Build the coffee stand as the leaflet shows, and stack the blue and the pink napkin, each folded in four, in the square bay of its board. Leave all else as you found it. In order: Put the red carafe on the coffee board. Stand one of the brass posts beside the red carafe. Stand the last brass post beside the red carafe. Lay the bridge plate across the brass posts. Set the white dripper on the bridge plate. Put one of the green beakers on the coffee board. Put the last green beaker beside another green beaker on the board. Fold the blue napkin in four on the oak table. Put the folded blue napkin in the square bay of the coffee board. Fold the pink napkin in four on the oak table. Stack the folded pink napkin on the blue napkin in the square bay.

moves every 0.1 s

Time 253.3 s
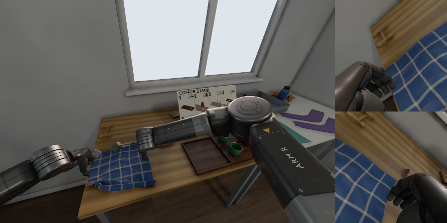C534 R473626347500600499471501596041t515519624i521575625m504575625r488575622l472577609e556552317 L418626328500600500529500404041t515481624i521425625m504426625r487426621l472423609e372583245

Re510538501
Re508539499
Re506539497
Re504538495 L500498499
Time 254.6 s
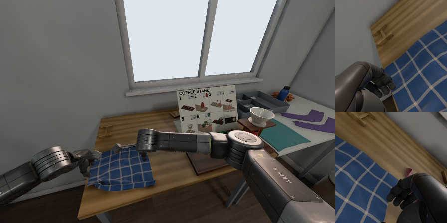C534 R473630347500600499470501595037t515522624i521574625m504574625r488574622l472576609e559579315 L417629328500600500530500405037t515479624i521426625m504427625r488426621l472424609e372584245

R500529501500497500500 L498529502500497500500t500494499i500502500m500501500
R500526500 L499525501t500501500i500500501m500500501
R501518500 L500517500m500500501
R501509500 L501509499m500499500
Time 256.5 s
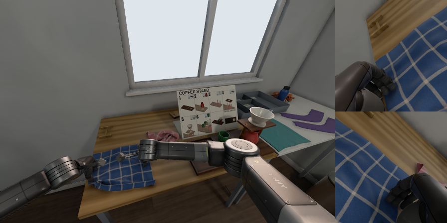C533 R472641348500600500467500595038t515520624i521573626m504573625r488574622l472576609e559585313 L416641329500600501532501405037t515479625i521427626m504427625r488426621l472424609e374589245

hold
Rm500501500 Lt500501500m500499500
Rt500503500i500498500m500498500r500497500l500496500 Lt500496500i500503500m500503500r500502500l500504500
R502502499500500500500t500505500i500497500m500496500r500495500l500494500 Lt500494500i500505500m500505500r500505500l500506500
Ri500497500r500495500 Li500505500m500505500
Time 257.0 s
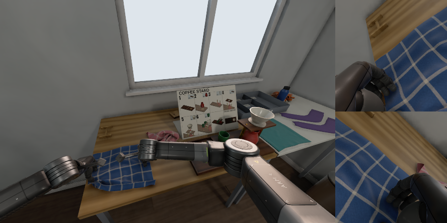C533 R472641348500600500467500594035t515521624i521571625m504571625r488571622l472573609e559585313 L417641329500600500532500405034t515479625i521429626m504429625r488429621l472427609e374589245

Rt500505500i500496500m500496500r500495500l500495500 Lt500493499i500505500m500505500r500505500l500505500
R501503500t500505500m500496500r500495500l500495500 L500502499t501493499i500505500m500505500r500505500l500505500
Rt500505500i500496500m500496500r500495500l500495500 Lt501493499i500506500m500505500r500505500l500505500
Rt500506500i500496501m500496501r500495500l501495500 Lt500496500i500506500m500505500r500505500l500505500
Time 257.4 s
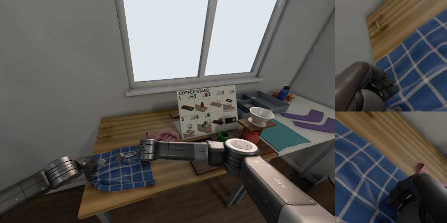C533 R472641348500600499467500594027t514524625i521566625m504566625r488564622l472566609e559586313 L416641329500600500532500405020t515471624i521436626m504436625r488436621l472434609e374589245

Ri500496500m500496500r500495500l501495500 Lt500497500i500506500m500505500r500505500l500505500
Rt501507500i500495500m500495500r500495500l500495500 L501503499t500497500i500506500m500505500r500505500l500505500
R502502500t501506500i500494500m500495500r500495500l500495500 Lt500496500i500506500m500505500r500505500l500505500
Rt501507499m500495500r500495500l500495500 Lt500496500i500506500m500505500r500505500l501505500
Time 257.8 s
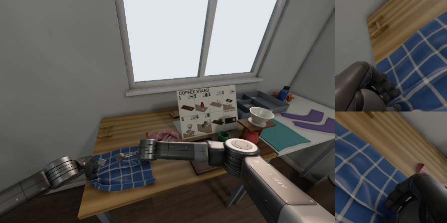C533 R472641348500600499467500594015t514530625i521560626m504560625r488558622l472559609e559585313 L416641330500600501532501405009t515467624i521443626m504443625r488442622l472441609e374589245

Rt501508499i500495500m500495500r500495500l500495500 Lt500496500i500506500m500505500r500505500l501505500
Rt500507500i500494500m500495500r500495500l500495500 Lt500496500i500506500m500505500r500505500l500505500
R502503499i500494500m500495500r500495500l500495500 Lt500495500i500507499m500505500r500505500l500505500
Rt500505500i500494500m500495500r500495500l500495500 Lt500495500i500506498m500505500r500505500l500505500
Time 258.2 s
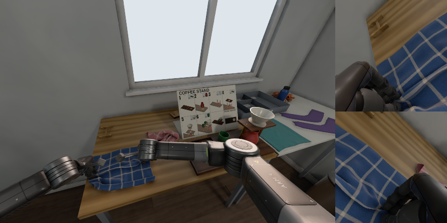C533 R472641348500600500467500594003t515536625i521554626m504554626r488552622l472553609e559585313 L416641330500600501532501405000t515463625i521449626m504448626r487448622l472447609e374589245

Rt500507499i500493499m500494500r500495500l500495500 Lt500494500m500505500r500505500l500505500
R502503500t500507499i500493498m500494499 L501503498t500492498i499506498m500502499r500504500
Rt500504499i500496499m500496500 L501503498t502481493i498512495m500505497
Rt501514495i499492497m501497498 Lt503471487i498518492m501508495
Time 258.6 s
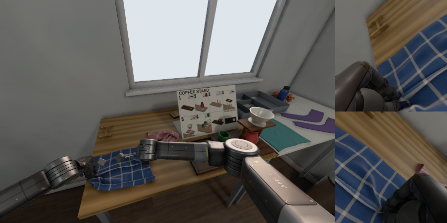C533 R472640348500600500467500594000t515538625i521551626m503549625r488548622l472549609e559586313 L416641330500600501532501405000t515462625i521449626m504450626r487453622l472451609e374589245

Rt503525490i498486494m501495497r500499500 Lt504469485i498519491m501509495
Rt504532485i498482492m501493496 Lm501508496
R502502500 Lt504470486
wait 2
R502502500
hold
R502500500 L500500499
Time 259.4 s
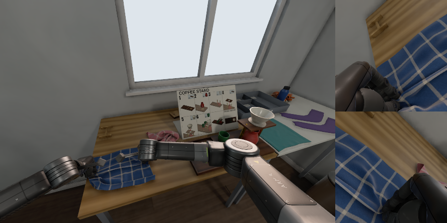C533 R472641348500600500467500594000t515540625i521549625m504549625r488547622l472549609e559586313 L417641329500600500532500405000t514461625i522450626m504451625r487453622l472451609e374589245

R502495500 L500496499
R501489500 L501489499
R501482500 L501483499
R501481499 L502480499
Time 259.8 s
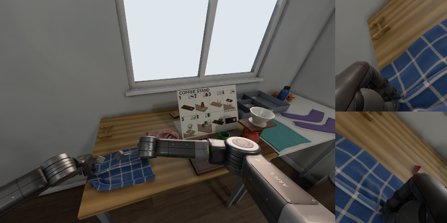C534 R472636348500600500467500594000t515540625i521550625m504549625r488547622l472549609e559584313 L417636329500600500532500405000t514461625i522450626m504451625r487453622l472451609e373587245

R501483499 L501483499
R501489499 L501488499
R501494499
hold
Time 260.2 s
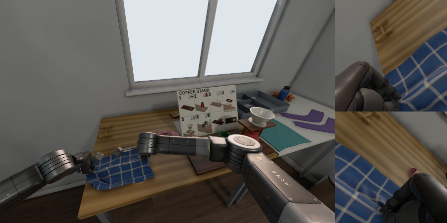C534 R472633348500600500467500595000t515540625i521550625m504549625r488547622l472549609e560582314 L417633329500600500532500405000t514461625i522450626m504451625r487453622l472451609e373586245

hold
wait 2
R500493502 L501492502
R500486505 L500485506
R499478509 L499477511
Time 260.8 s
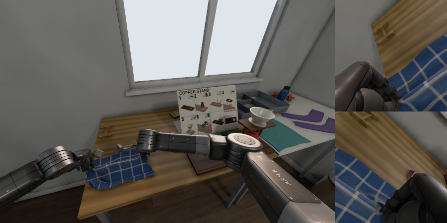C534 R472629349500600500467500594000t515540625i521550625m504549625r488547622l472549609e559581314 L417629330500600500532500405000t514461625i522450626m504451625r487453622l472451609e373585246

R498474514 L498473515
R496473521500501500500e490482505 L496471522
R495473527e487481505 L495473528500501500500
R494474529500501500500e485483503 L495475532
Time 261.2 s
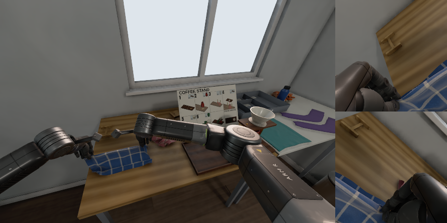C534 R470619358500600499468501595000t515540625i521550625m504549625r488547622l472549609e556574316 L415618340500600499532499405000t514461625i522450626m504451625r487453622l472451609e375583252

R494474531e483484502 L495474533500502500500
R494475531500502500500 L495474533
R495475531 L494475533
R494475530 L494475533501501501500
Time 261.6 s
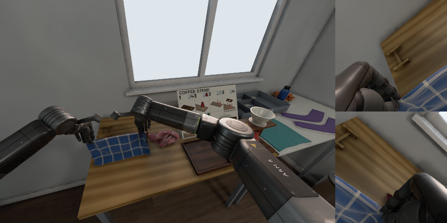C534 R467609371501600499470501595000t515540625i521550625m504549625r488547622l472549609e548568316 L412609354500600499530499405000t514461625i522450626m504451625r487453622l472451609e380580263

R494475530501501501500 L495475532
R495479525 L496479527e512487520
R497483519501501500500 L497483520500501500500
R499491510501501500500 L498490510
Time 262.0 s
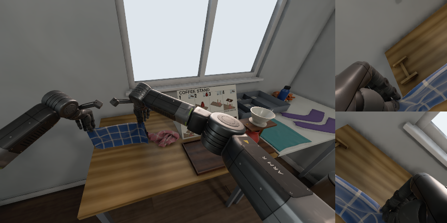C534 R465602380500600499471501596000t515540625i521550625m504549625r488547622l472549609e540562315 L410602364500600499529499404000t514461625i522450626m504451625r487453622l472451609e385575271

L500495503501500500500
hold
hold
hold
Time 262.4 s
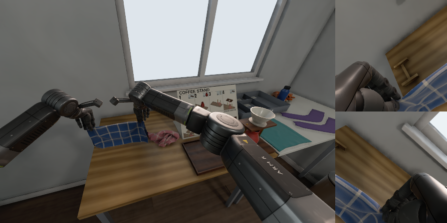C534 R464601381500600500471500596000t515540625i521550625m504549625r488547622l472549609e539562315 L410601364500600500529500404000t514461625i522450626m504451625r487453622l472451609e385575271

hold
hold
hold
hold
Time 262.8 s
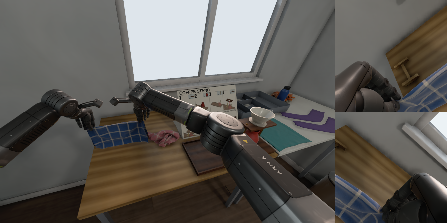C534 R464601381500600500471500596000t515540625i521550625m504549625r488547622l472549609e539562315 L410601364500600500529500404000t514461625i522450626m504451625r487453622l472451609e385575271

hold
hold
hold
hold
R502505496 L502505497
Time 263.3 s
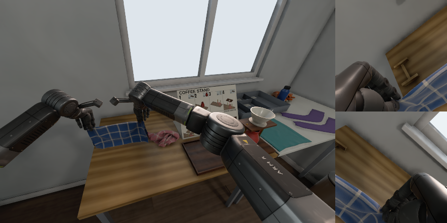C534 R465602381500600500472500596000t515540625i521550625m504549625r488547622l472549609e539562315 L410601364500600500529500404000t514461625i522450626m504451625r487453622l472451609e385575271

R503512492501500500500 L503513492
R506522483503500501500 L506522483503500501500
R509526474506500502500e530518503 L509526474506500502500
R512529465508500503500 L511528466509500503500
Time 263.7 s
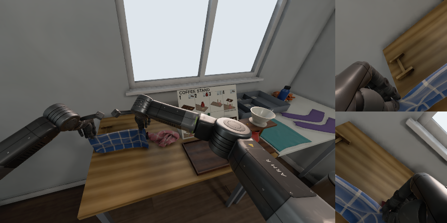C534 R467611373499600505472494596000t515540625i521550625m504549625r488547622l472549609e546567316 L412611357498600505529505404000t514461625i522450626m504451625r487453622l472451609e382579265

R512528462510500503500 L512528462510500503500
R512528462511500503500 L512528461511500503500
R511528462510500503500 L511528462510500503500
R511527463509500503500 L511527464510500503500
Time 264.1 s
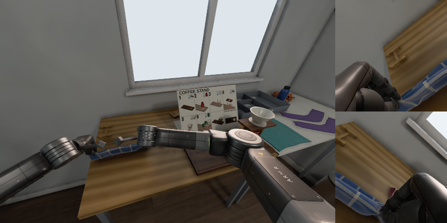C534 R471622359494598520472479594000t515540625i521550625m504549625r488547622l472549609e559577315 L416622343493598520528521406000t514461625i522450626m504451625r487453622l472451609e375586251

R511525465509500503500e517521493 L511526465509500503500
R511526464509500503500e514521492 L512526464509501503500
R511525465509500502500e512521492 L511524465508501502500
R511522467506500502500e509520492 L511521467506500502500
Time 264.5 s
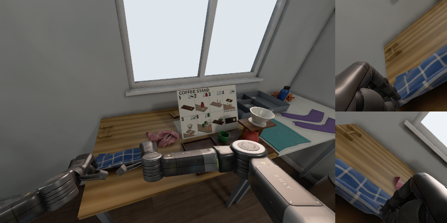C534 R475633346491594532473466590000t515540625i521550625m504549625r488547622l472549609e565586312 L420633329490594532527533410000t514461625i522450625m504451625r487453622l472451609e373590239

R509517470504500501500 L510517470505500501500
R509512473503500501500 L509512473503500501500
R508508476 L507508476e498499489
R507505481 L506505481e498498493
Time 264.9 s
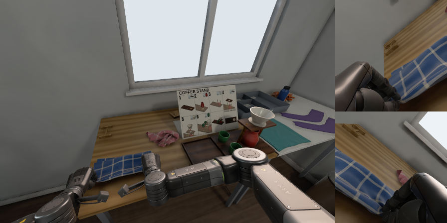C533 R478637336489593536474463589000t515540625i521550625m504549625r488547622l472549609e568592310 L423638319489593535526537411000t514461624i522450625m504451625r487453622l472451609e372592233

R505503485 L505503486
L503502491500500500500
R501500497
hold
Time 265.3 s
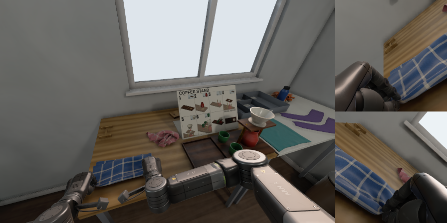C533 R479638333489593535474463589000t515540625i521550625m504549625r488547622l472549609e568594309 L424639316489593535526537411000t514461624i522450625m504451625r487453622l472451609e372592231

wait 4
R501499500 L501499500
hold
hold
Rt503526488i498487494m500497497r499503500l500503501 L501499500t504475489i498514494m500505497r500497500l500497501
Rt501507496i500504501m500509500r499514502l498512502 Lt502493496i499498499m500492500r499490501l498488502
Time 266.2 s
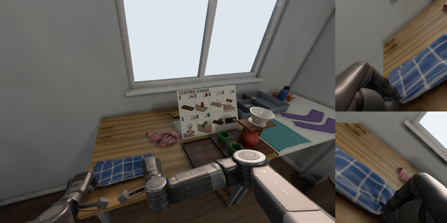C533 R479638333490593535473463589000t515540624i520550625m504549625r488547622l472549609e568594309 L424639317489593535526537411000t514461624i523451625m504451625r487452622l472451609e372592232

Rt501485500i501518501m500524502r499521501l499524501 Lt501515500i500481501m500477502r499479501l499477501
Rt501476500i502522500m501526501r500522500l499524500 Lt501524501i498477501m501475501r500477500l500476500
Rt500474501i501520499m500518500r501513499l500516499 Lt501525501i499477500m501482500l502485499
Rt500487500i500512499m500507499r501508499l502508498 Lt500512500i498487499m500492499r501491499l502493499
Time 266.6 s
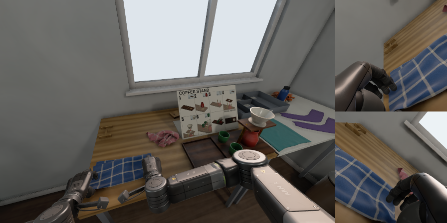C533 R479638333489593535474463589037t515522624i521572626m504575626r487571622l470575610e568594309 L424638317489593536526537411035t515478624i522429626m504426626r487429622l472425610e372592232

R501499499r501506499 Lt500507500i499495499r500495500l501496499
Rt500496501 Lt500505500
Lt500505500r500498500
Lt500506500
Rt500496500 Lt500506501
Rt500495500 L501499499
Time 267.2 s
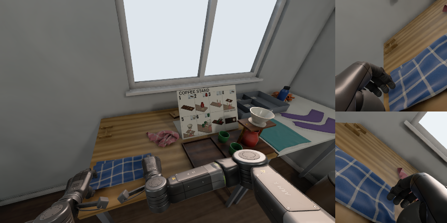C533 R479638333490593535474463589043t515519624i521577626m504576625r488577622l472578609e568594309 L424638317489593535527537411043t515481624i521424625m504423626r487423622l472421609e372592232

R501499499 Lt500506501
hold
R501497498 L502497498
R502493495 L502494495
